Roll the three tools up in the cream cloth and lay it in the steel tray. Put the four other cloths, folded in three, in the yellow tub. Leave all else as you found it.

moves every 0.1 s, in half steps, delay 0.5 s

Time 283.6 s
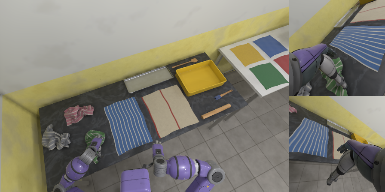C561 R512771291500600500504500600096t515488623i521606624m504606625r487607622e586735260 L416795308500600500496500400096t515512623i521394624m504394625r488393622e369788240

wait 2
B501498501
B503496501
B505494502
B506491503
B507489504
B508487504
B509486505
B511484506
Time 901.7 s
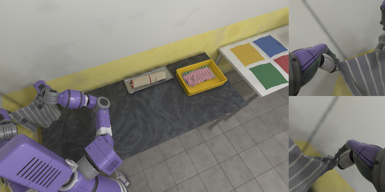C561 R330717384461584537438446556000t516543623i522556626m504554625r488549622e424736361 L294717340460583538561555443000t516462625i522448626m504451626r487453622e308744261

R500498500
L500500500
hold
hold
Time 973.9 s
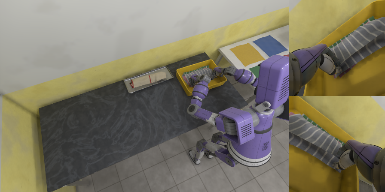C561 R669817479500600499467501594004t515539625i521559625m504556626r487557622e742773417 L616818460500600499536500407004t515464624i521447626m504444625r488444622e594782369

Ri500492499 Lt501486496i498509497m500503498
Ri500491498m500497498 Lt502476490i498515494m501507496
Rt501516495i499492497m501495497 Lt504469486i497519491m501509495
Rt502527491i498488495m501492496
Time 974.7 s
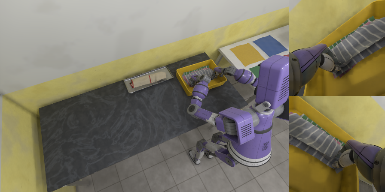C561 R669817479500600499467501594000t516538626i522552626m504550626r487547622e742773417 L616818460500600499536500407000t515461625i525451625m504450626r488453622e594782369

hold
hold
Li496517492
hold
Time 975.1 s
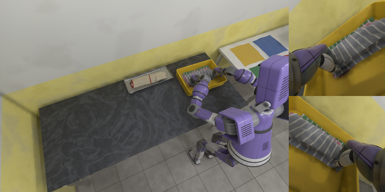C561 R669817479500600499467501594000t514540626i518553626m503550627r487547622e742773417 L616818460500600500536500407000t513460625i522450625m504450626r488453622e594782369

hold
hold
hold
hold
hold
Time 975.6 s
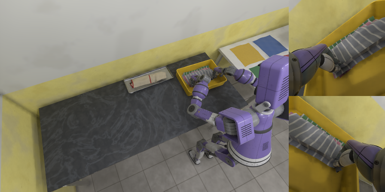C561 R669817479500600499467501594000t514540626i517553626m502549626r487547622e742773417 L616818460500600499536500407000t513460625i522450626m504449626r488453622e594782369

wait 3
R499490502502500501500t504531487 L499490502502500501500
R499478504504500501500 L499478504504500501500
R495466507506500502500e505484510 L498466506506500502500t505472488
R495458509506498502500t504530487e502482511 L499458508506502502500
R493452513508498503500e499486510 L495452513508502503500
R492450516509500503500m503491495e496486511 L494450517508502503500
R489454519508500503500 L493454521508500503500
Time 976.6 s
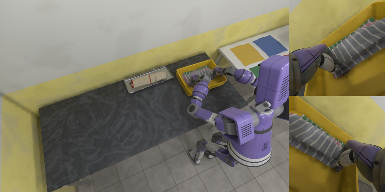C561 R669815479500600501467499594000t514540626i517553626m502549626r487547622e742772417 L616816460499600501536501407000t513460625i521450626m504449626r488453622e594782369

R488452528508500503500i502483493 L491452526508500503500
R487456531506500502500m502490495 L489456530508500503500
R486458533508500503500 L488458534506500502500
R485462535508500503500 L485460535506500502500
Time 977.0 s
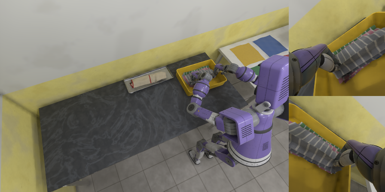C561 R667805482498600506466493594000t514540626i517553626m502550626r487547622e742769419 L615807463498600506535506406000t513460625i521450626m504449626r488453622e592779371

R485464535508500503500 L485464537508500503500
R484464539508500503500 L484464539508500503500
R486464540508500503500 L484464539508500503500e500468523
R484466539506500502500 L484466539508500503500
